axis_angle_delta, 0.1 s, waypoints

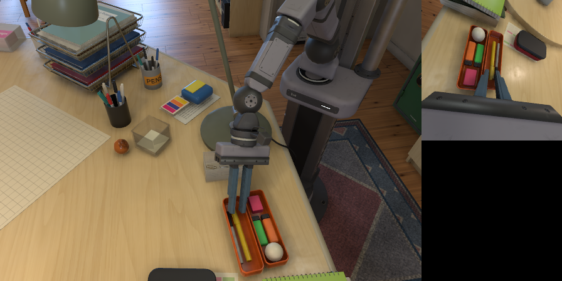R 646 39 36, 55 28 -79, 70 -67 25, 18. Camera 1025 222 732, -56 -39 -73, -57 82 0

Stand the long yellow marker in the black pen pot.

position: 0.3 -0.1 -0.2; rotation: 0.94 0.18 0.28 0.3
